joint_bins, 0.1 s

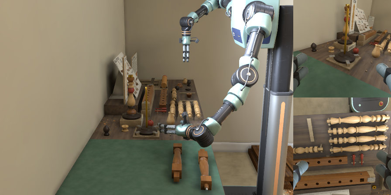R joints -20 107 127 -87 61 130, 375 -372 337, 2 5 -100, 2 100 5, 108, tips 0 -64 146, 12 62 147, -12 62 147. L joints 14 31 30 -56 88 143, 476 358 138, 53 -84 -10, -85 -53 0, 109, tips 0 64 146, 12 -62 147, -12 -62 147. Torso joints 822. Base. Camera 501 1865 681, 6 -96 -26, -100 -6 -1

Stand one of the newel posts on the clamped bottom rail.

125 113 117 129 122 116 190 128 129 129 128 124 129 128 124 129 113 132 145 137 113 123 189 128 126 128 128 131 128 128 131 128 128 128 128 128
